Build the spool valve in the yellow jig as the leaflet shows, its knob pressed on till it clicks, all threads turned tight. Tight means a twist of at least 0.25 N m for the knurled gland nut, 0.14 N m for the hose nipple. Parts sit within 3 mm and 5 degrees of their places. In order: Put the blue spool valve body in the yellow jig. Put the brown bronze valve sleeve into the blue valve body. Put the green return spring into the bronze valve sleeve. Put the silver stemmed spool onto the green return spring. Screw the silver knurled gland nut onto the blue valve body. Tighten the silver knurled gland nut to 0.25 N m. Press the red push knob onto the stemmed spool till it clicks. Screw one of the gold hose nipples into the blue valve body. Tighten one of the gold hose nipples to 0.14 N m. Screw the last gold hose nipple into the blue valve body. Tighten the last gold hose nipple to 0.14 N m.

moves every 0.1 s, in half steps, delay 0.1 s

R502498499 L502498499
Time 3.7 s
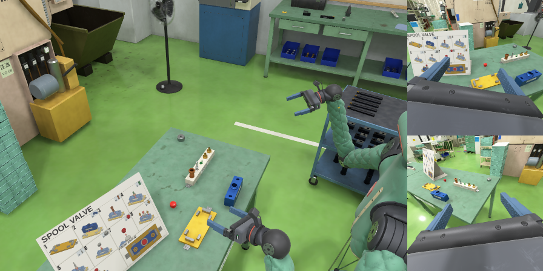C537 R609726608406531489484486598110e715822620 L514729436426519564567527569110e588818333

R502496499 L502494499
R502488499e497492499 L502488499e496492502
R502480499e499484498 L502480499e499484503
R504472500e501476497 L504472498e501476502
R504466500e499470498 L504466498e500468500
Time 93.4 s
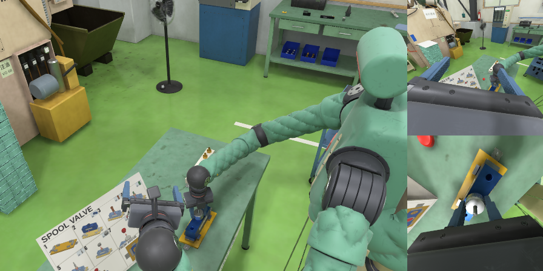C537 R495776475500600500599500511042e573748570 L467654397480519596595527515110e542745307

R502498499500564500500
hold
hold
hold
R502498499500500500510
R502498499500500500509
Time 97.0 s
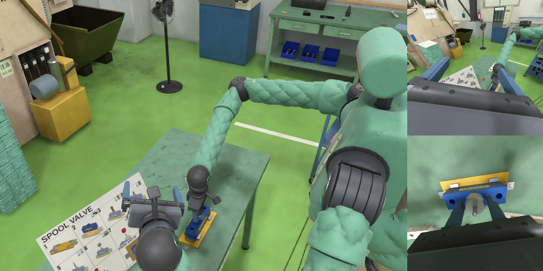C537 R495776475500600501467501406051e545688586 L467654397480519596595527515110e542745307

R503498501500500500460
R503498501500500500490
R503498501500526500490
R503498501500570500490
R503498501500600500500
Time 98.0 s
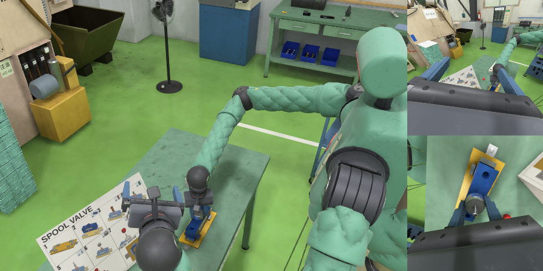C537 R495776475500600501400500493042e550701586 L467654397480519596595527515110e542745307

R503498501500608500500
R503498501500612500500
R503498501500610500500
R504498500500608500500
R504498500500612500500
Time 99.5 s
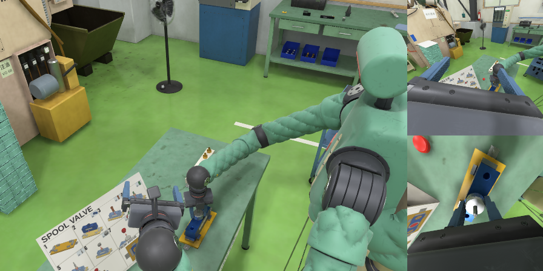C537 R495776475500600500599500511042e572745572 L467654397480519596595527515110e542745307

R504498498500540500500
hold
hold
hold
R502498499498498501510
R502498499498498501509
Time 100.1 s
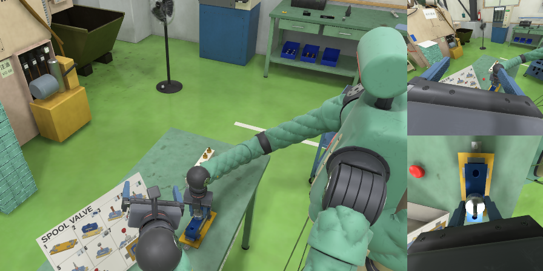C537 R495776475500600501598500483042e575752567 L467654397480519596595527515110e542745307

hold
R503496501500500500500
R503496501500498500500
R503496501500462500500
R503498501500418500500
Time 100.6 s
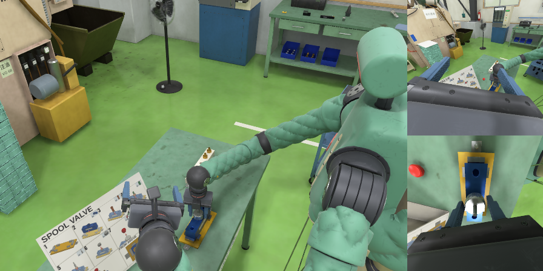C537 R495776474500600500599500487051e574750568 L467654397480519596595527515110e542745307

R501496502500394500500
R503498501498392501500
R503496501498392501500
R503496501500390500500
R503496501500388500500
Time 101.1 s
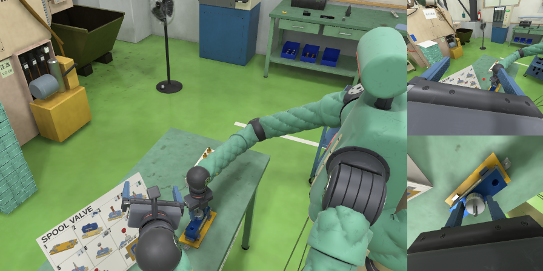C537 R495776475500600500574500567051e567737577 L467654397480519596595527515110e542745307

R504496500498388501500
R504496500498390501500
R503496501500390500500
R503498501500392500500
R503498501500390500500
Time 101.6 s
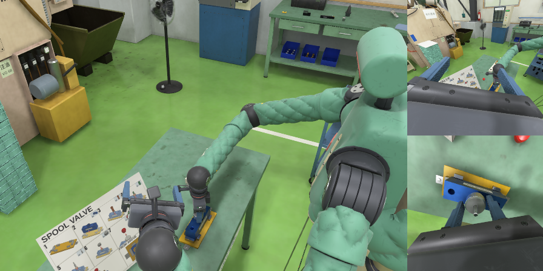C537 R495776475500600501479499598051e559721583 L467654397480519596595527515110e542745307

R503496501500390500500
R503496501500390500500
R503496501497390499500
R503496501497390499500
R503496501500390500500
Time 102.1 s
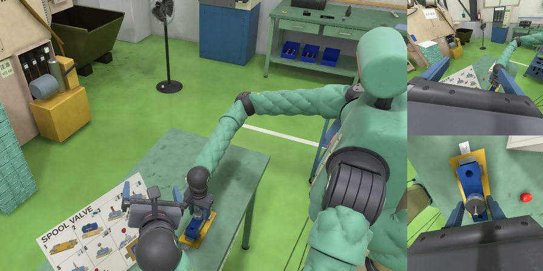C537 R495776475500600500405500532051e552706586 L467654397480519596595527515110e542745307

R503496501500388500500
R502498499500388500500
R503498501500390500500
R503496501500388500500
R503496501498392501500
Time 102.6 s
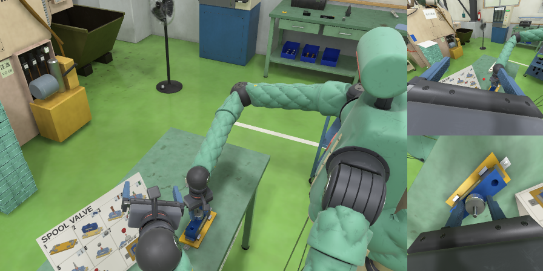C537 R495776475500600501424501435051e547694586 L467654397480519596595527515110e542745307

R503496501498428501500
R503498501500470500500
R503498501
R503496501500500500460
R503496501500502500460
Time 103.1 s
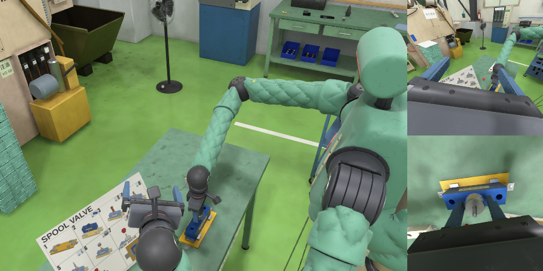C537 R495776475500600500469500405051e544688586 L467654397480519596595527515110e542745307

R503496501500502500460
R503498501500500500460
R503498501500502500490
R503498501500534500490
R503498501500576500490
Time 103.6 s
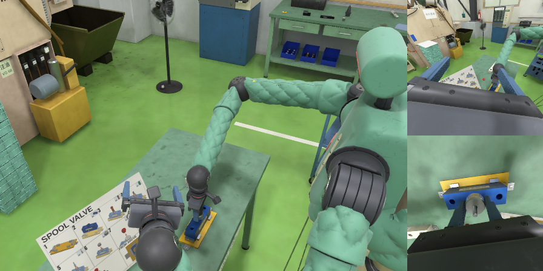C537 R495776475500600500465500406042e545689586 L467654397480519596595527515110e542745307

R503498501500598500500
R503498501500602500500
R503498501500602500500
R503498501500604500500
R503498501500602500500
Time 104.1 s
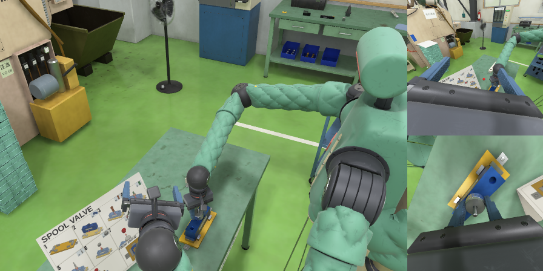C537 R495776475500600501408500462042e548698586 L467654397480519596595527515110e542745307

R503498501500602500500
R504498500500604500500
R504498500500604500500
R504498500498604501500
R504498500498602501500
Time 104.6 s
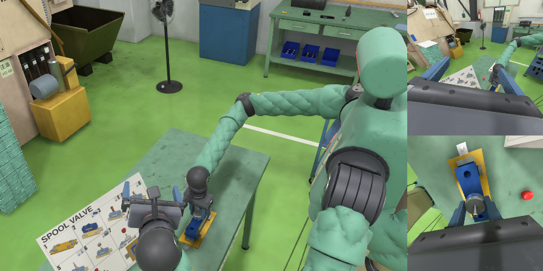C537 R495776475500600501416500554042e554710585 L467654397480519596595527515110e542745307

R504498500500604500500
R504498500499602498500
R504498500499604498500
R504498500500604500500
R504498500500602500500
